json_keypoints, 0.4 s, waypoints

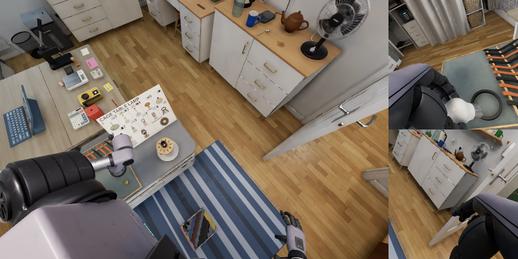R 387 -375 157, 21 12 -97, 91 34 23, 96, tips 15 -12 123, 26 106 124, 5 106 125, -16 106 122, -40 102 103. L 19 434 200, 3 20 -98, 99 15 6, 36, tips 15 -20 124, 23 -72 126, 5 -71 125, -12 -43 56, -28 -40 51. Base. Head 44 67. Camera 202 40 1008, 28 27 -92, 69 -72 0
{"right": {"points": [362.5, -389.6, 274.0, 334.3, -395.1, 143.8, 440.0, -355.6, 171.0], "thumb": [15.0, -12.1, 123.0], "index": [25.9, 105.5, 124.4], "middle": [5.0, 106.4, 125.3], "ring": [-16.1, 106.3, 121.7], "little": [-39.7, 102.1, 103.2]}, "left": {"points": [15.9, 410.3, 317.8, 46.9, 438.7, 202.0, -8.8, 430.3, 198.7], "thumb": [15.2, -20.1, 124.3], "index": [22.7, -72.2, 125.7], "middle": [5.0, -70.8, 125.0], "ring": [-11.8, -42.6, 55.7], "little": [-27.8, -40.4, 50.9]}, "base": [0.0, 0.0, 0.000], "head": [0.768, 1.172]}

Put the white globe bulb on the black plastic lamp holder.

{"right": {"points": [362.6, -389.4, 274.0, 334.5, -394.8, 143.9, 440.1, -355.3, 171.1], "thumb": [15.0, -12.0, 123.1], "index": [25.9, 105.4, 124.4], "middle": [5.0, 106.3, 125.3], "ring": [-16.1, 106.2, 121.8], "little": [-39.7, 102.0, 103.2]}, "left": {"points": [158.5, 405.2, 379.0, 188.4, 389.9, 261.9, 147.8, 379.5, 260.4], "thumb": [16.6, -34.8, 121.4], "index": [21.7, -64.3, 124.3], "middle": [5.0, -65.2, 123.3], "ring": [-11.6, -42.4, 56.0], "little": [-27.6, -40.6, 50.9]}, "base": [0.1, 0.0, 0.000]}
